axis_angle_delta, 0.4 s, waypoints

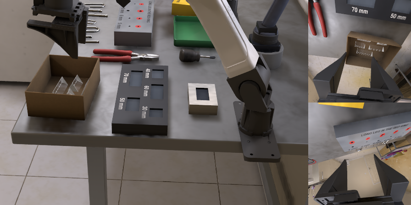R 299 -319 112, 68 26 -69, -20 97 16, 75. L 436 172 108, 8 -3 -100, 7 100 -2, 69. Camera 259 1107 564, 1 -84 -54, -100 -3 3

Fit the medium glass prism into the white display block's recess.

left position: -1.7 1.2 -8.3; rotation: 0.62 0.77 0.16 2.8; gripper: 6.3
